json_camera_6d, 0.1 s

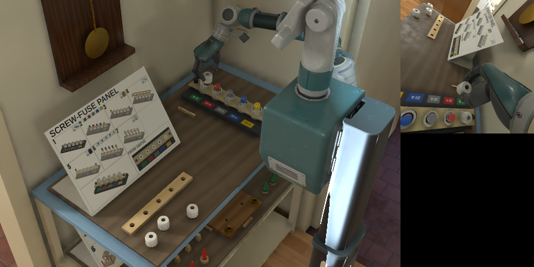R 26 -207 1899, -1 75 67, -84 36 -41, 27, tips 15 26 124, 24 69 125, 7 68 125, -10 43 55, -22 42 51. Base. Camera 1309, 0 -74 -67
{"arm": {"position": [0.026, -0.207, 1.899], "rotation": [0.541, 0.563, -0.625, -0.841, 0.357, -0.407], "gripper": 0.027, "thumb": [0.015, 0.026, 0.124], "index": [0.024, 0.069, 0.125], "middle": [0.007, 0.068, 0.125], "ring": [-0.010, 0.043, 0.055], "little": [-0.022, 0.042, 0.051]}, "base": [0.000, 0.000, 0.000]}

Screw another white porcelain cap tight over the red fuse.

{"arm": {"position": [0.049, -0.223, 1.947], "rotation": [0.568, 0.551, -0.611, -0.823, 0.377, -0.425], "gripper": 0.012, "thumb": [0.017, 0.043, 0.120], "index": [0.022, 0.058, 0.122], "middle": [0.006, 0.061, 0.122], "ring": [-0.010, 0.043, 0.055], "little": [-0.021, 0.041, 0.051]}, "base": [0.000, 0.000, 0.000]}
